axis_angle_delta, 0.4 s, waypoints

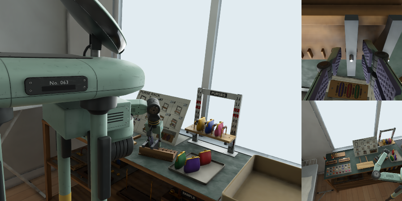R 635 233 835, 29 18 -94, -51 86 1, 34. Base. Camera -165 -648 1354, 63 74 -23, 77 -64 6

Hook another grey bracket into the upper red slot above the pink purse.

position: 0.1 0.0 -0.5; rotation: 0.36 -0.93 0.09 0.1
base: 0.0 0.0 0.0
